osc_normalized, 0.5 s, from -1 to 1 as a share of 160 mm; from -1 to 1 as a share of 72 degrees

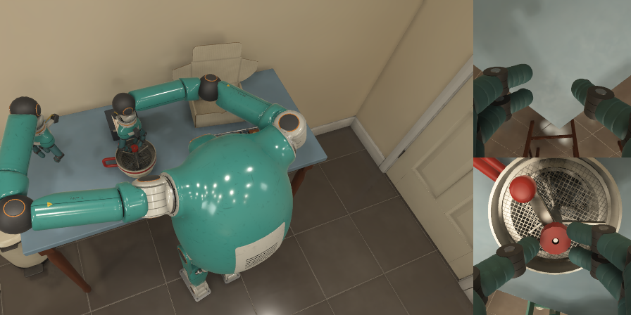R 357 186 959, 0 0 -100, 37 -93 0, 23, tips 0 -19 145, 12 20 146, -12 21 147. L 374 448 1055, 2 2 -100, -84 -53 -3, 32, tips 0 25 146, 12 -24 147, -12 -24 147. Base. Camera -442 361 2129, 42 -35 -84, -51 -85 11

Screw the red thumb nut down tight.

[0.176, 0.021, 0.467, 0.000, 0.000, 0.000, 0.23, 0.000, -0.094, 0.007, 0.000, 0.086, 0.008, 0.000, 0.073, 0.002, 0.000, 0.000, 0.000, 0.000, 0.000, 0.000, 0.50, 0.000, 0.000, 0.000, 0.000, 0.000, 0.000, 0.000, 0.000, 0.000, 0.000, 0.000, 0.000]
